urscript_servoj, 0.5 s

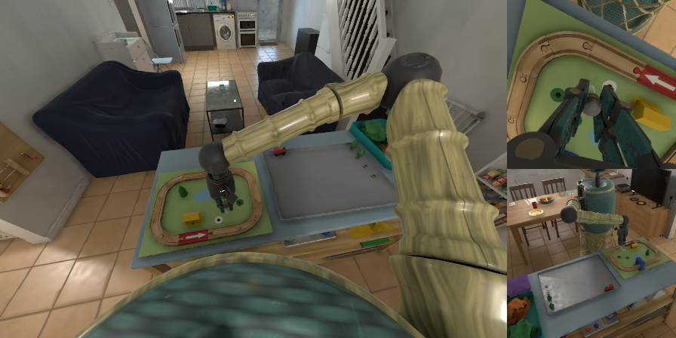R joints 108 13 73 126 -82 -70 85, 447 138 118, 0 0 -100, -41 91 0, 18. Torso joints 574. Base. Camera 129 7 661, 68 6 -74, 9 -100 0
servoj([1.8858, 0.2196, 1.2793, 2.1961, -1.4358, -1.2150, 1.4885])
rq_move(214)
set_torso([0.574])
set_base([0.000, 0.000, 0.0000])

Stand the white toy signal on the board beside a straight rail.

servoj([1.8595, 0.1277, 1.2707, 2.1583, -1.4650, -1.1908, 1.5480])
rq_move(255)
set_base([0.000, 0.000, 0.0003])
